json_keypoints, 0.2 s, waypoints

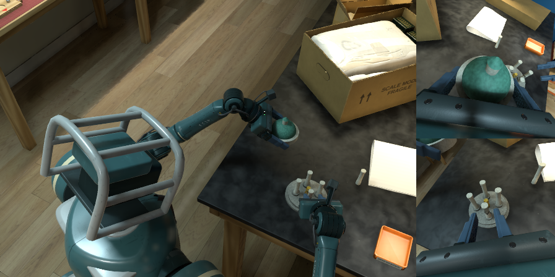R 559 -147 98, 54 58 -61, 73 -68 0, 33. L 639 57 158, 55 -58 -59, -72 -69 0, 98. Base. Camera -120 -484 1141, 42 52 -75, 77 -64 0
{"right": {"points": [494.4, -216.4, 171.9, 540.1, -129.3, 98.2, 578.5, -165.3, 98.4]}, "left": {"points": [572.7, 126.9, 229.3, 596.5, 16.2, 158.3, 681.6, 97.3, 157.7]}, "base": [0.0, 0.0, 0.000]}

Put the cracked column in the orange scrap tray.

{"right": {"points": [508.3, -202.2, 157.9, 553.1, -115.3, 83.5, 591.5, -151.3, 83.2]}, "left": {"points": [572.7, 127.0, 229.6, 600.1, 19.7, 158.7, 678.1, 94.1, 158.2]}, "base": [0.0, -0.1, 0.000]}
